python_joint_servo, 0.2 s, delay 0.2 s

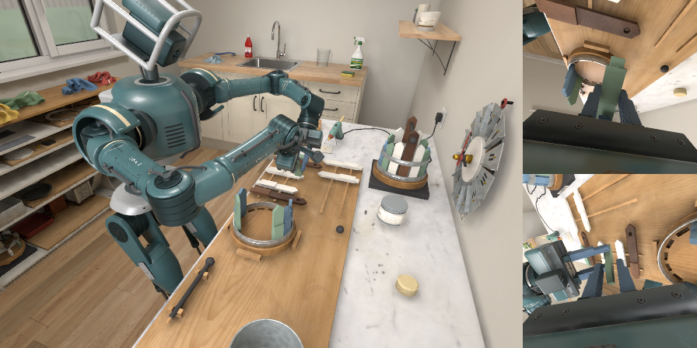R joints 89 27 -81 97 105 -61 68, 455 55 1063, 0 64 -76, -1 -76 -64, 24. L joints 92 51 -90 104 118 -60 136, 456 93 1032, -1 -64 -77, 100 -1 0, 30. Torso joints 402. Base. Camera 637 -705 1501, -30 80 -53, 93 36 2
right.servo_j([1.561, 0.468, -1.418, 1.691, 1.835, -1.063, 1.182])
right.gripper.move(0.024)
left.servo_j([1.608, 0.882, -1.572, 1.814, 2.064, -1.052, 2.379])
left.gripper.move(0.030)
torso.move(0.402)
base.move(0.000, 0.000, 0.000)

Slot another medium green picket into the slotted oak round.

right.servo_j([1.553, 0.457, -1.425, 1.687, 1.822, -1.052, 1.186])
right.gripper.move(0.000)
left.gripper.move(0.021)
